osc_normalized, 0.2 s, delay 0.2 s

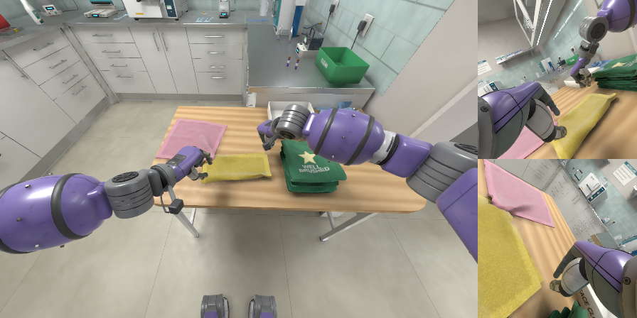R 586 -111 858, 11 -19 -97, 87 49 0, 0, tips 15 36 124, 16 58 125, 6 44 69, -10 41 61. L 445 98 903, 33 -31 -89, -85 31 -42, 13, tips 15 -26 124, 15 -67 126, 6 -43 74, -10 -40 66. Base. Head 0 52. Camera 161 0 1308, 62 0 -78, 0 -100 0

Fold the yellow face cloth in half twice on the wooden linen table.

[0.024, -0.063, 0.156, 0.095, 0.054, 0.041, 0.84, 0.000, 0.000, 0.000, 0.000, 0.000, 0.000, 0.000, -0.001, 0.010, 0.000, 0.000, 0.000, 0.000, 0.000, 0.000, 0.000, 0.000, 0.000, 0.72, 0.000, 0.000, 0.000, 0.000, 0.000, 0.000, 0.000, 0.000, 0.000, 0.000, 0.000, 0.000, 0.000, 0.000, 0.000, 0.000, 0.000]
